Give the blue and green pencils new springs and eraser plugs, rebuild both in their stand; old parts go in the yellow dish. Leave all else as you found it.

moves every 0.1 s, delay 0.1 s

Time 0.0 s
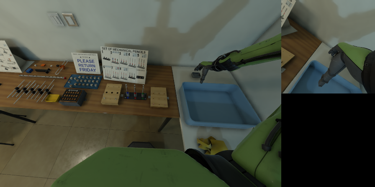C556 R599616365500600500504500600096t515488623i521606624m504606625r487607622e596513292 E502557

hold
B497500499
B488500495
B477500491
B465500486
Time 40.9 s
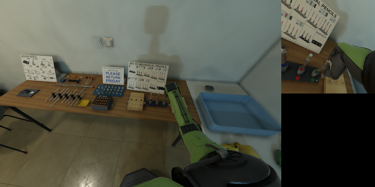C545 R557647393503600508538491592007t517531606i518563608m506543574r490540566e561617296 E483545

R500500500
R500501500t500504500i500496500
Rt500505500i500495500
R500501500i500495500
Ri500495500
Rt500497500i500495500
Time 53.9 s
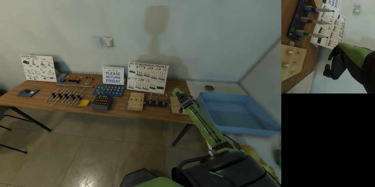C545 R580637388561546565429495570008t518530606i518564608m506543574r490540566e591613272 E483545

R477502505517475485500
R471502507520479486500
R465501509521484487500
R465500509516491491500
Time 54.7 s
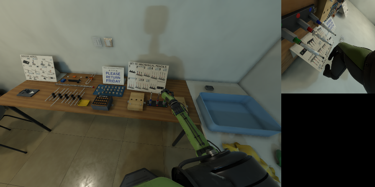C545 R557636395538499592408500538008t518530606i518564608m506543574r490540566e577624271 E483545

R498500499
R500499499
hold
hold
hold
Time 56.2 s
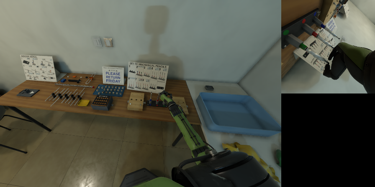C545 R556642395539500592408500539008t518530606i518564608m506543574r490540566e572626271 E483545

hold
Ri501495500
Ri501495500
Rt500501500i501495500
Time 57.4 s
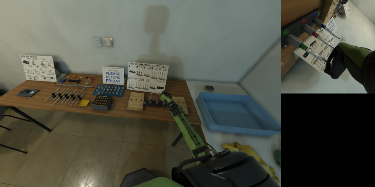C545 R556642395539500592408500539000t518538605i519552607m506543571r490540563e572626271 E483545

Rm500500497
Rm500500497r500500497
Rt502516490i504485489m500500497r500501497
R500500500
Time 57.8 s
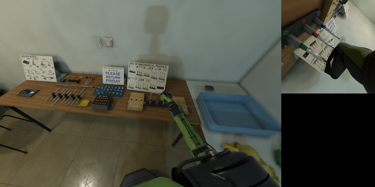C545 R556642395539500592408500539000t518538605i519552608m506543568r490540560e572626271 E483545

Rm500500497r500501497
hold
hold
R500498500m500501498r500501499
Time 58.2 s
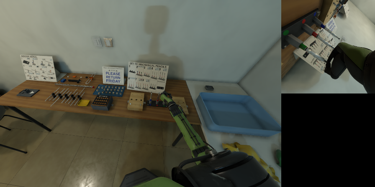C545 R556642395539500592408500539000t518538605i519552608m506543565r490542557e572626271 E483545

R500496500
R500495500
R500495500
R500494500
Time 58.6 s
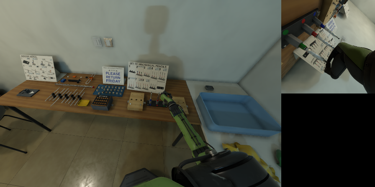C545 R556642395539500592408500539000t518538605i519552608m506544563r490543556e573625271 E483545

R499493500
R499492500
R499493499
R501499498
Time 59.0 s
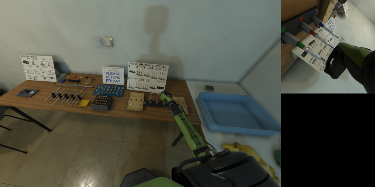C545 R556639396538499592408500538000t518538605i519552608m506544563r490543556e573625271 E483545

R500499500
R500498500
R500498500
hold
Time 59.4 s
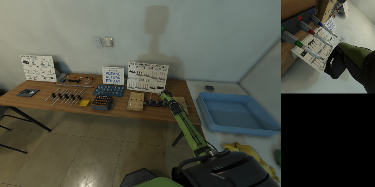C545 R556638395538500592408500538000t518538605i519552608m506544563r490543556e574625271 E483545

R500499500
R500500500
hold
hold
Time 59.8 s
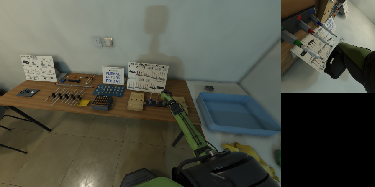C545 R556638395538500592408500538000t518538605i519552608m506544563r490543556e574625271 E483545

hold
hold
R499500499
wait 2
R500500500
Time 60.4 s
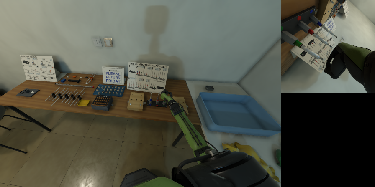C545 R556638395538500592408500538000t518538605i519552608m506544563r490543556e574625271 E483545

hold
R500499500t501515491i503486489m500501500r500501500
R500496500t501513492i503487490
R499491500498501501500t501513493
R497484500496502501500t501512493i503488491
R494483500490506503500t501512494
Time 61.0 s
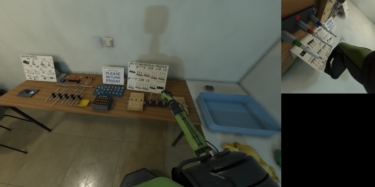C545 R556636395539501592408500539000t518538605i519552608m506545563r490543556e575625271 E483545

R489488499482512505500t501511494
R486494499476516508500i503489492
R486497500475518510500
R489499500475518512500
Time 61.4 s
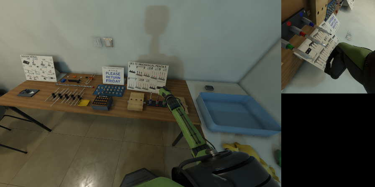C545 R553632395551524582415504552000t518538606i519552608m506545563r490544556e571625275 E483545

R491500500476518513500
R492500500477519514500
R492500500479519515500
R493499500481521516500
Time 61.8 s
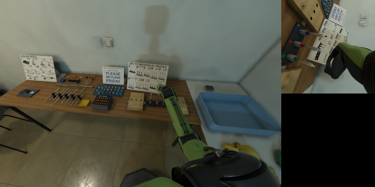C545 R549633394561559553430511570000t518538606i519552608m506545563r490544556e558623288 E483545

R494500500483522517500
R494500500485523517500
R494500500488524517500
R495499500491526517500
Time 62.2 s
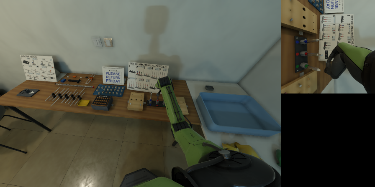C545 R546634392554582516451516586000t518538606i519552608m506545563r490544556e550616300 E483545

R496499500493527516500
R496500500495528515500
R495500499497528515500
R495500499499529514500t500510495
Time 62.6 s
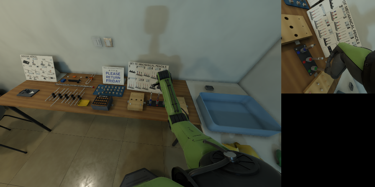C545 R543634391534593488484518597000t518538606i519552608m506545563r490544556e547610308 E483545

R495500499500529514500
R494500498501529514500
R491500498503529513500
R488500497504521511500
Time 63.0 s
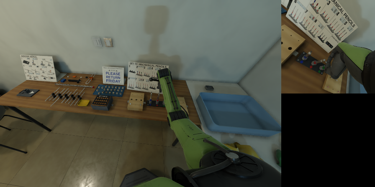C545 R540634390507598479521519596000t518538606i519552608m506545563r490544556e546608310 E483545

R485500497502508506500
R487500498501499502500
R493499499
hold
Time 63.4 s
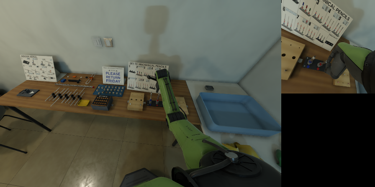C545 R534634389493598482536519591000t518538606i519552608m506545563r490544556e545609309 E483545

hold
hold
B501500502
B504500510
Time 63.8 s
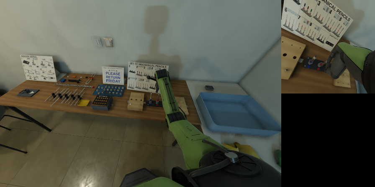C545 R533634389493598482535519592000t518538606i519552608m506545563r490544556e544609308 E483545

B509500522
R498501501 B515500534
B520501544
R498501502 B524501554
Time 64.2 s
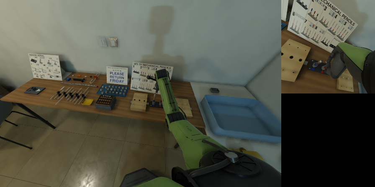C545 R533634390493598483535519592000t518538606i519552608m506545563r490544556e544610309 E483545

B527501561
R499500500 B529502567
B532502574
B534503578
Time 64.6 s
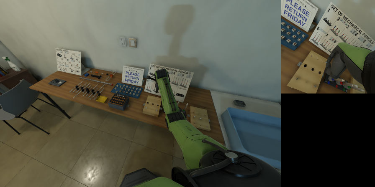C545 R533634389493598482535519592000t518538606i519552608m506545563r490544556e544609309 E483545

B536503580
B536503581
B535503579
R499499499500500500500 B534503577
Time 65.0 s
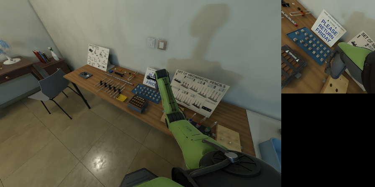C545 R533635389493598482535519592000t518538606i519552608m506545563r490544556e544609308 E483545

R499499499 B532503572
B530502566
B527502559
B523502551
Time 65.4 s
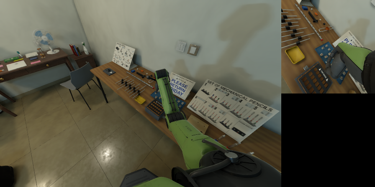C545 R533635389493598482535519592000t518538606i519552608m506545563r490544556e544609308 E483545

R500499499 B518501542
R501499499 B514501531
B509501521
B504501511
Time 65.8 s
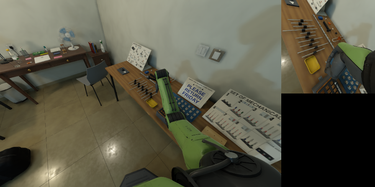C545 R533634389493598482535519592000t518538606i519552608m506545563r490544556e545609308 E483545

R501499499
R501499498
hold
hold
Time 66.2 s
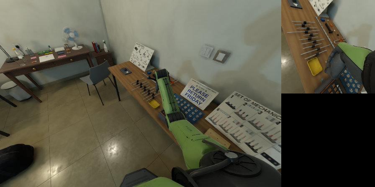C545 R533634389493598482535519592000t518538606i519552608m506545563r490544556e544609309 E483545

hold
hold
hold
R500508499 B500500500
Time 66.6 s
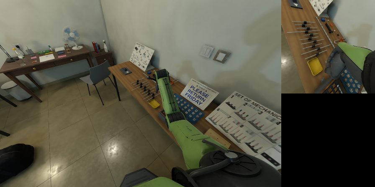C545 R533634389493598482535519592000t518538606i519552608m506545563r490544556e544609308 E483545

R500519499
R499534499500499500500
R499543500500497500500
R499550499500497500500
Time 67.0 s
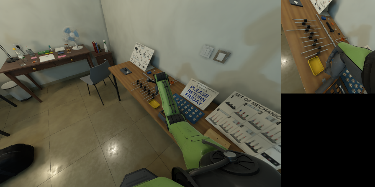C545 R533642389493598482534519592000t518538606i519552608m506545563r490544556e544612306 E483545

R499549499501497500500
R500542499501497500500
R500533500500497500500
R500523500500498500500
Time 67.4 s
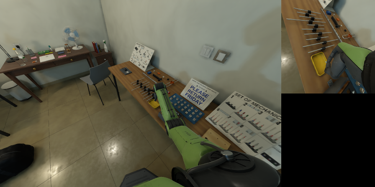C545 R533662389494598482530519594000t518538606i519552608m506545563r490544556e544616302 E483545

R500515500
R500507500501499500500
hold
hold
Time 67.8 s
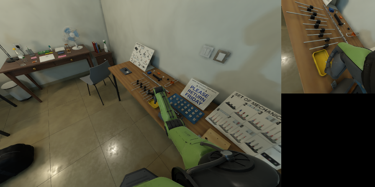C545 R533669389495598482528519594000t518538606i519552608m506545563r490544556e543616302 E483545

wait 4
Ri503488491
hold
hold
R500506500
R501513500500499500500
R501518500
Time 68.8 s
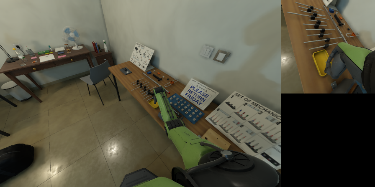C545 R533670389495598482527519594000t518538606i519552608m506545563r490544556e543616302 E483545

R501519500500498500500
R500516499
R500511499t500507497i502491493
Rt500503499i501497498
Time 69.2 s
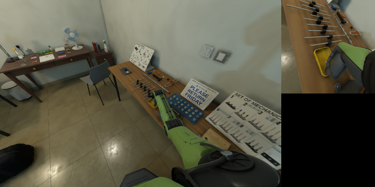C545 R534678389495598482525519595000t518538606i519552608m506545563r490544556e542616302 E483545

Rt500499500i500501500
R500500500t500498500i499502500
Rt500496500i499503500
Rt500495500i499504500
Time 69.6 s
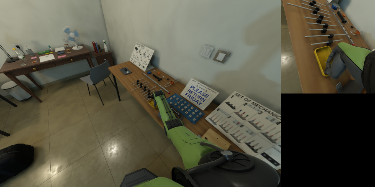C545 R534679389495598482525519595000t517537606i519553608m506545563r490544556e542616302 E483545

Rt500493500i499510500m500498503r500498504
Rt500497500m500499504r500497506
Rm500499508r500497507
Rm500499507r500499506
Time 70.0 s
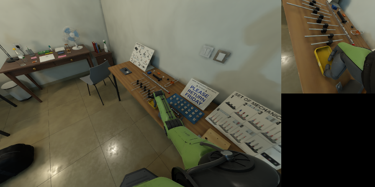C545 R534679389495598482525519595007t517530606i518562608m506544565r490542559e542616302 E483545

Rm500500506r500500504
Rm500500504r500500503
Rt500499501
hold
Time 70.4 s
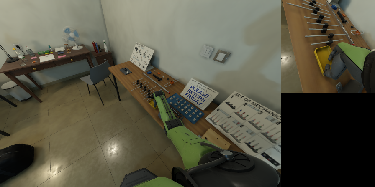C545 R534679389495598482525519595008t517531606i518564608m506543573r490540565e542616302 E483545

Rm500500501
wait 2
R500492500
R500483500500501500500
R500472500500503500500
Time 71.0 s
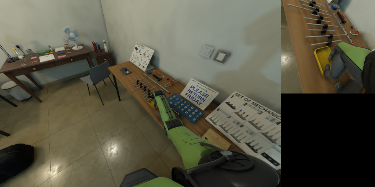C545 R534677389495598482526519595008t517530607i518564608m506543574r490540566e542616302 E483545

R500463500500504500500
R500455500500504500500
R499451500499504500500
R499450501499503500500
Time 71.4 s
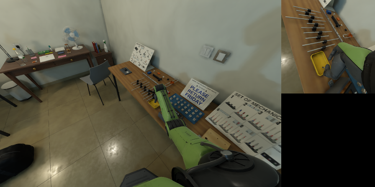C545 R534660389494598483531518593008t517530607i518564608m506543574r490540566e544616302 E483545

R499452501500502500500
R500458501500502500500
R500464501
R499473501499501500500
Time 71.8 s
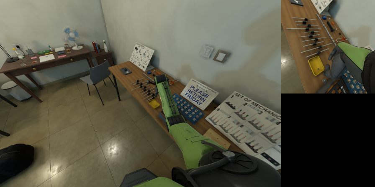C545 R534641389493598483534518592008t517530607i518564608m506543574r490540566e545612305 E483545

R499480500
R499489500
R500496500
hold
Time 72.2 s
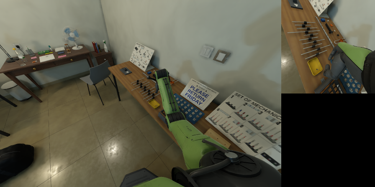C545 R533634389493598482535519592008t517530607i518564608m506543574r490540566e544609308 E483545

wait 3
B499500497
B496500490
B491500479
B485500467
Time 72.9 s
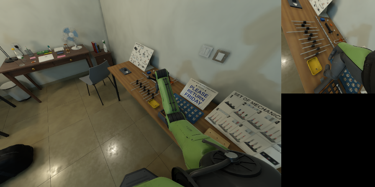C545 R534634389493598482535519592008t517530607i518564608m506543574r490540566e545609308 E483545

R502499498 B480501457
B477501447
R501499499 B474501440
B470502433
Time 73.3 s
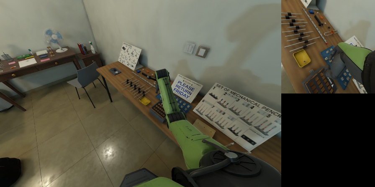C545 R534634389494598482535519592008t517530607i518564608m506543574r490540566e544609308 E483545

B467502426
R501499498 B466502422
B465503421
B464503419
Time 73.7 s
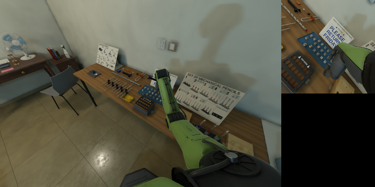C545 R534634389493598482535519592008t517530607i518564608m506543574r490540566e544609308 E483545

B465503421
R500499499 B466502424
B468502428
B470502432
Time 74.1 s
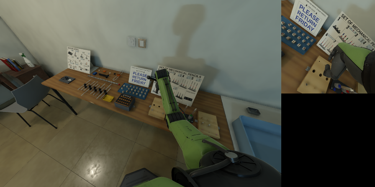C545 R534634389493598482535519592008t517530607i518564608m506543574r490540566e544609308 E483545

B474502438
B477502448
R499500501 B481501459
R498500501500500500500 B486501469
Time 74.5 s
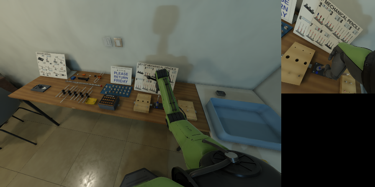C545 R534634389493598482535519592008t517530607i518564608m506543574r490540566e544609309 E483545

B491501479
R499501501 B496501489
R499501501
hold
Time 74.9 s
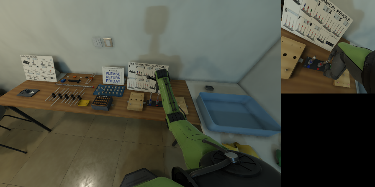C545 R533634389493598482535519592008t517530607i518564608m506543574r490540566e544609309 E483545

hold
hold
R497501502499492498500 B500500500
R493503505499483495500
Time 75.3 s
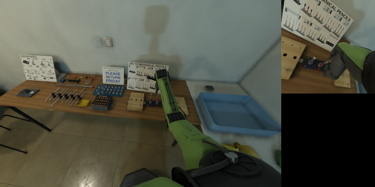C545 R533634389493598482535519592008t517530607i518564608m506543574r490540566e544609308 E483545

R491503506499476492500
R493501504499471489500
R495500502500469487500
R496501501501469487500
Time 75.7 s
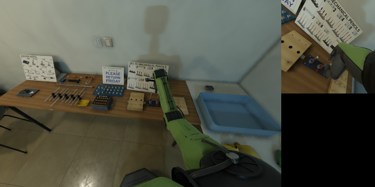C545 R531635391511598481506519598008t517530607i518564608m506543574r490540566e542608309 E483545

R496502501503469486500
R495501502505469486500
R495501501507470486500
R496501500509471485500
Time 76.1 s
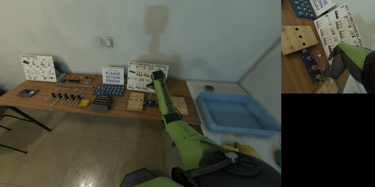C545 R530635392536593495465518592008t517530607i518564608m506543574r490540566e540611307 E483545

R496501500512472485500
R496501500514474485500
R496502500517476485500
R496502500520477485500
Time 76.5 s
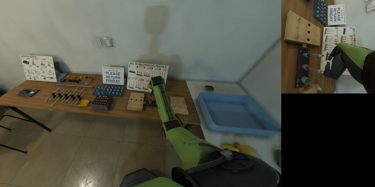C545 R529635394551581528435515574008t517530607i518564608m506543574r490540566e540618300 E483545

R496503500522480486500
R496503500524482487500
R496503501527483488500
R496503501529485489500
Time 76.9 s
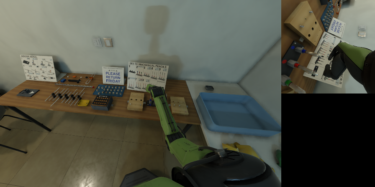C545 R528635395551555566417510555008t517530607i518564608m506543574r490540566e544626286 E483545

R495504502530487490500
R494504502529489491500
R493504503523493494500
R493503503516496497500
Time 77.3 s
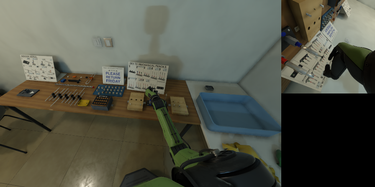C545 R525635397541515590409503541008t517530607i518564608m506543574r490540566e548631275 E483545

R495501503508498499500
hold
R499499500501500500500
hold
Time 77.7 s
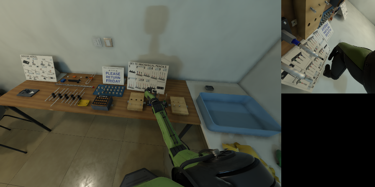C545 R523636398538500592408500538008t517530607i518564608m506543574r490540566e547632274 E483545

hold
hold
R499508500
R499515501
